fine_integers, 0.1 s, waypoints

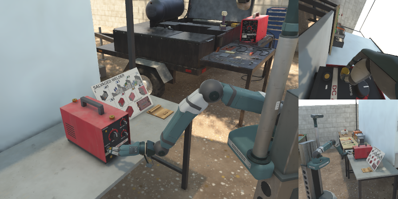R 223 743 97, 65 70 -30, -54 70 47, 11, tips 15 28 124, 15 63 126, 7 45 63. Base. Camera -672 731 816, 87 -17 -46, -20 -98 -2
22276,74269,9651,-3083,19540,9084,1142,1546,2784,12425,1509,6332,12568,657,4519,6259,0,0,0

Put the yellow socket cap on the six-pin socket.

22649,74627,9619,-3106,19553,9077,0,1595,3652,12221,1620,5383,12240,654,4528,6262,-5,0,3
